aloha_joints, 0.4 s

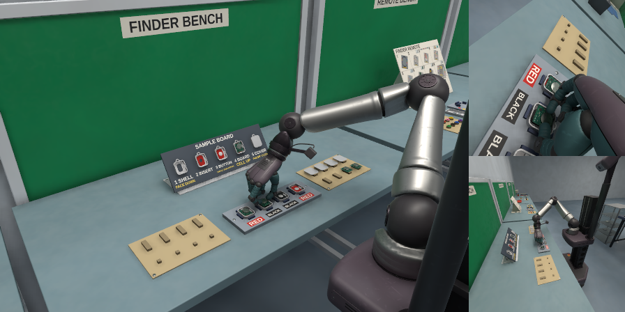R joints 59 56 81 110 -25 50 -64, 440 94 20, 0 0 -100, 0 100 0, 7, tips 18 31 106, 18 62 108, 7 44 66, -10 41 59, -22 40 54. Torso joints 524. Base. Camera -222 682 625, 72 -53 -46, -60 -80 -1
[1.025, 0.974, 1.416, 1.914, -0.429, 0.873, -1.120, 0.07, 0.018, 0.031, 0.106, 0.018, 0.062, 0.108, 0.007, 0.044, 0.066, -0.010, 0.041, 0.059, -0.022, 0.040, 0.054, 0.524, 0.000, 0.000, 0.000]

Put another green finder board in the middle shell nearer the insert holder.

[1.022, 0.976, 1.411, 1.916, -0.433, 0.866, -1.120, 0.13, 0.018, 0.027, 0.107, 0.018, 0.066, 0.108, 0.007, 0.044, 0.068, -0.010, 0.041, 0.060, -0.021, 0.040, 0.054, 0.524, 0.000, 0.000, 0.000]
